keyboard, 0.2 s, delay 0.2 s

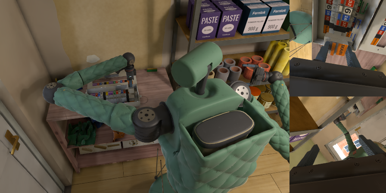R 615 867 1057, -99 -5 13, -10 92 -37, 110. L -124 991 1129, 0 100 0, -15 0 99, 44. Base. Camera 1139, -2 71 71, 100 2 0

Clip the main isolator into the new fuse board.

L> a1 f26 x12
